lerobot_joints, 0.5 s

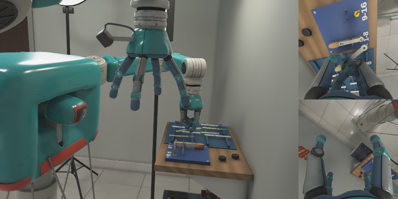R joints 117 56 -74 100 121 -99 -17, 405 -141 257, 0 0 -100, 0 100 0, 126, tips 0 -73 123, 72 0 123, 0 72 123, -72 0 123. L joints 83 70 -70 112 -83 88 -79, 439 268 68, 0 0 -100, -76 -65 0, 0, tips 0 -12 106, 10 0 122, 0 16 78, -11 0 122. Torso joints 341. Base. Camera 546 -604 355, -28 94 -21, 96 29 3
{"right_j1.pos": 116.9, "right_j2.pos": 56.0, "right_j3.pos": -74.3, "right_j4.pos": 100.3, "right_j5.pos": 120.9, "right_j6.pos": -98.7, "right_j7.pos": -17.4, "right_grip.pos": 100, "right_thumb_x.pos": 0.0, "right_thumb_y.pos": -72.6, "right_thumb_z.pos": 123.2, "right_index_x.pos": 72.4, "right_index_y.pos": 0.0, "right_index_z.pos": 123.3, "right_middle_x.pos": 0.0, "right_middle_y.pos": 72.4, "right_middle_z.pos": 123.3, "right_ring_x.pos": -72.4, "right_ring_y.pos": 0.0, "right_ring_z.pos": 123.3, "left_j1.pos": 83.4, "left_j2.pos": 70.1, "left_j3.pos": -70.1, "left_j4.pos": 112.4, "left_j5.pos": -83.1, "left_j6.pos": 88.0, "left_j7.pos": -79.2, "left_grip.pos": 0, "left_thumb_x.pos": 0.0, "left_thumb_y.pos": -12.1, "left_thumb_z.pos": 105.6, "left_index_x.pos": 9.7, "left_index_y.pos": 0.0, "left_index_z.pos": 122.1, "left_middle_x.pos": 0.0, "left_middle_y.pos": 15.9, "left_middle_z.pos": 78.3, "left_ring_x.pos": -10.6, "left_ring_y.pos": 0.0, "left_ring_z.pos": 122.4, "t1.pos": 340.5, "forward.pos": 0.0, "left.pos": 0.0, "turn_left.pos": 0.0}

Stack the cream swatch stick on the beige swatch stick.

{"right_j1.pos": 117.0, "right_j2.pos": 56.0, "right_j3.pos": -74.3, "right_j4.pos": 100.2, "right_j5.pos": 121.0, "right_j6.pos": -98.8, "right_j7.pos": -17.5, "right_grip.pos": 100, "right_thumb_x.pos": 0.0, "right_thumb_y.pos": -72.5, "right_thumb_z.pos": 123.2, "right_index_x.pos": 72.3, "right_index_y.pos": 0.0, "right_index_z.pos": 123.3, "right_middle_x.pos": 0.0, "right_middle_y.pos": 72.3, "right_middle_z.pos": 123.3, "right_ring_x.pos": -72.3, "right_ring_y.pos": 0.0, "right_ring_z.pos": 123.3, "left_j1.pos": 84.9, "left_j2.pos": 64.6, "left_j3.pos": -70.4, "left_j4.pos": 109.9, "left_j5.pos": -84.0, "left_j6.pos": 88.7, "left_j7.pos": -108.3, "left_grip.pos": 0, "left_thumb_x.pos": 0.0, "left_thumb_y.pos": -14.5, "left_thumb_z.pos": 103.2, "left_index_x.pos": 5.5, "left_index_y.pos": 0.0, "left_index_z.pos": 120.0, "left_middle_x.pos": 0.0, "left_middle_y.pos": 17.3, "left_middle_z.pos": 79.8, "left_ring_x.pos": -6.1, "left_ring_y.pos": 0.0, "left_ring_z.pos": 120.1, "t1.pos": 339.3, "forward.pos": 0.0, "left.pos": 0.0, "turn_left.pos": 0.0}
